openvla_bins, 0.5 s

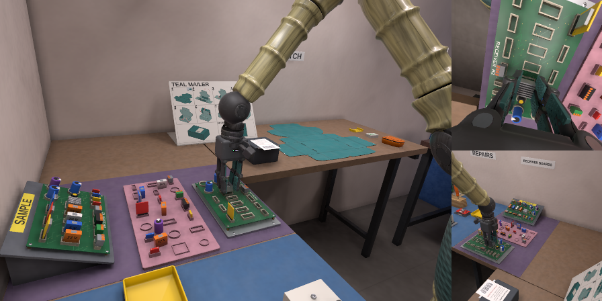R 7 98 839, -7 93 37, -91 9 -41, 27. Base. Camera 448, 6 -93 -37

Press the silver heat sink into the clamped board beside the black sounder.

127 131 129 128 128 128 0 128 128 128
